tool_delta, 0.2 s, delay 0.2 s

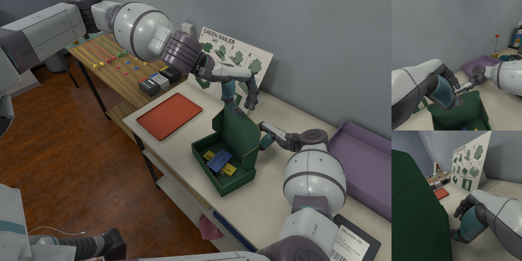R 151 717 539, -77 64 -2, -2 0 100, 37, tips 22 29 154, 30 86 155, 6 86 155. L 112 473 493, 27 93 -24, -85 11 -51, 21, tips 22 -37 153, 30 -79 154, 6 -79 155. Base. Camera 778, -6 75 65, 100 7 0

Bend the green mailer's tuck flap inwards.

R500500500t500500500m500499500 L499498503499499501501t500500500i500500500m500500500 B500500500
